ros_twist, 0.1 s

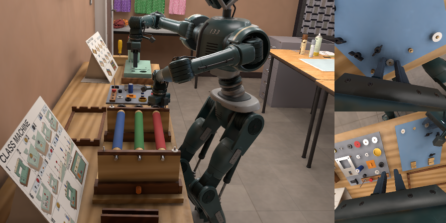R 350 -298 232, 0 1 -100, 33 94 1, 21. L 314 -56 24, -1 0 -100, -90 -43 0, 26. Base. Camera 921 1309 651, -40 -84 -37, -91 41 5

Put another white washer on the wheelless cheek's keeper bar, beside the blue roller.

right_twist: {linear: {x: 0.000, y: 0.000, z: 0.000}, angular: {x: 0.00, y: 0.00, z: 0.00}}
right_gripper: {position: 0.021}
left_twist: {linear: {x: 0.000, y: 0.000, z: 0.000}, angular: {x: 0.00, y: 0.00, z: 0.00}}
left_gripper: {position: 0.014}
cmd_vel: {linear: {x: 0.000, y: 0.000}, angular: {z: 0.00}}
